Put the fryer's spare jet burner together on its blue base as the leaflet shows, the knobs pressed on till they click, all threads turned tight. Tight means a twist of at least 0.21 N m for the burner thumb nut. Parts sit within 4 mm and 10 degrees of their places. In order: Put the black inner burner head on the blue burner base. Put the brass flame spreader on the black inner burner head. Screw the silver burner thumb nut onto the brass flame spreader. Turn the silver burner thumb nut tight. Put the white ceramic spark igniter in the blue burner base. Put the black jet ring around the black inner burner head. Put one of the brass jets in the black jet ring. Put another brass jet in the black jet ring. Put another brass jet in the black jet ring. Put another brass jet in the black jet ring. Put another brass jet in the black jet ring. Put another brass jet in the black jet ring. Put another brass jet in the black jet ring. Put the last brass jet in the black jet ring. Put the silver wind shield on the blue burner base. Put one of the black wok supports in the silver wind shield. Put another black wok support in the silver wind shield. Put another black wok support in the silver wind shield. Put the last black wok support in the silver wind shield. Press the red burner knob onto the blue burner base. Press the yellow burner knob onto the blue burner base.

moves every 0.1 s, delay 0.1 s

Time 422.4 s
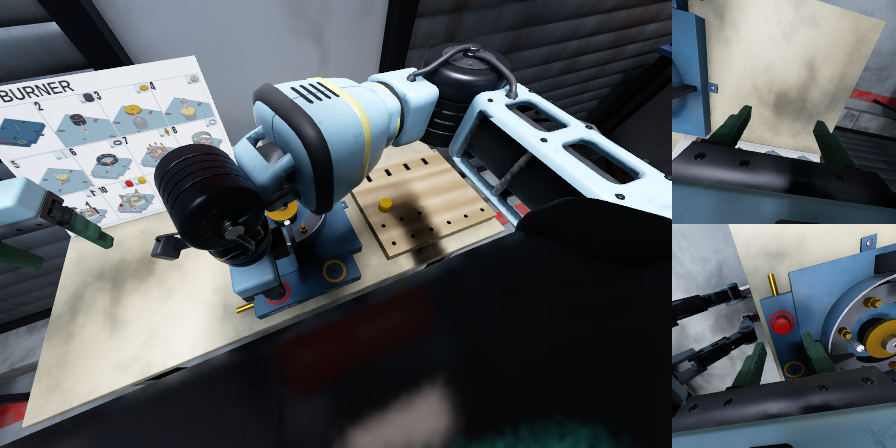C558 R475591281499600499462500593051e543538324 L398583286500600500407500463087e367535216 E478558

R537496533
R538505534
R538508534e550503502
R538508534e551502499
R538508534e550503496
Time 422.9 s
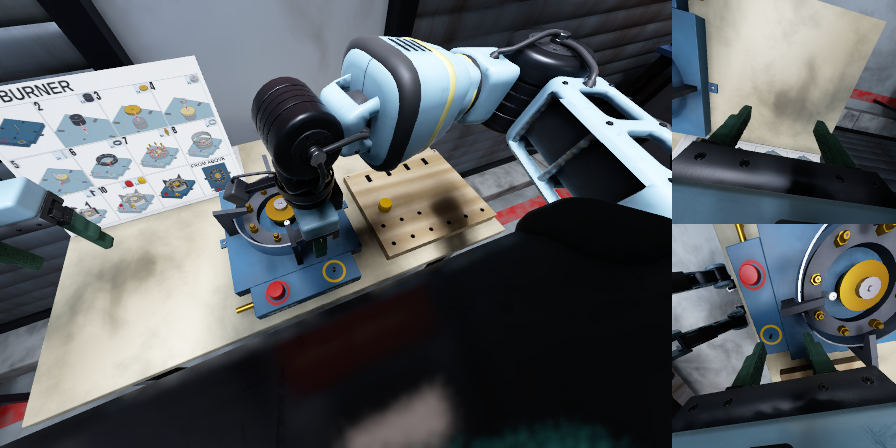C558 R495591300499600499462501593051e571539327 L398583286500600500407500463087e367535215 E478558

R539508534
R539507534
R538507535
R538508535501500499500
R537510534
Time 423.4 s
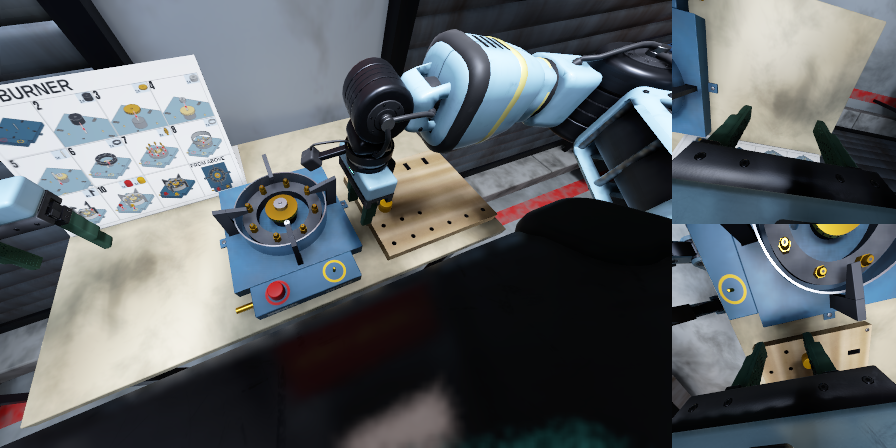C558 R516595319499600499462500593051e595542321 L398582286500600500407500463087e367535215 E478558

R536514532e531502485
R530519527500500500500
R517524516
R507523506
R501512502
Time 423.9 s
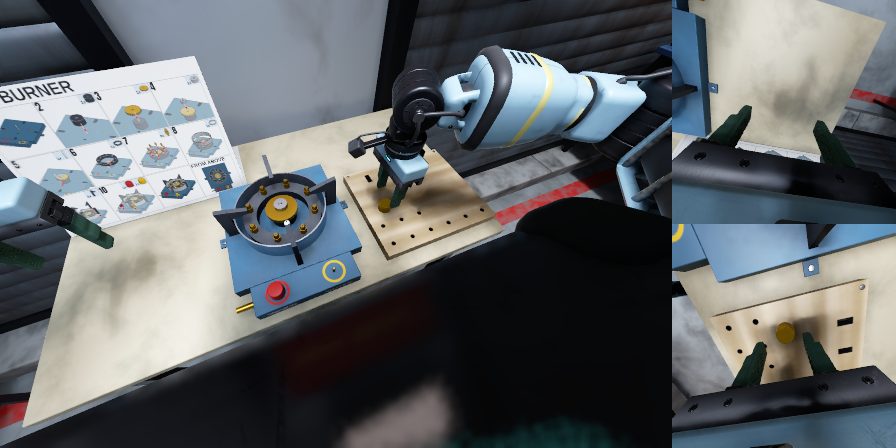C558 R530605332500600499462500593051e606546316 L398583286500600500407500463087e367535215 E478558

hold
hold
R500500499
R500503499
R500509500
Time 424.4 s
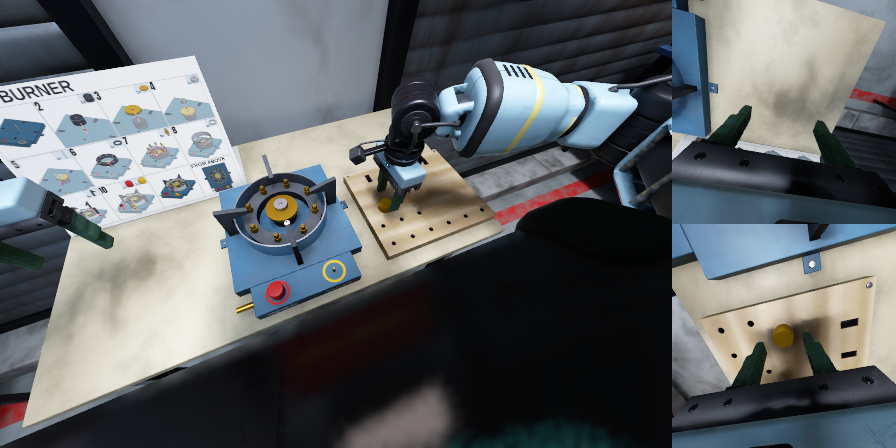C558 R530607332500600500462500593051e606546316 L398583286500600500407500463087e367535216 E478558

R500514500
R500515499
R500512499
hold
hold
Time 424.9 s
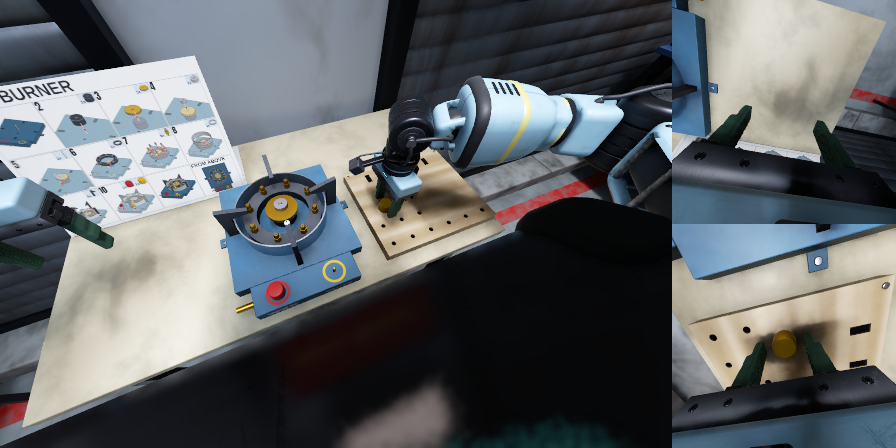C558 R530614332500600500462500593051e606549316 L398583286500600500407500463087e367535216 E478558

hold
R500500500500500500460
R500500500500500500460
R500500500500500500460
R500500500500500500465
hold
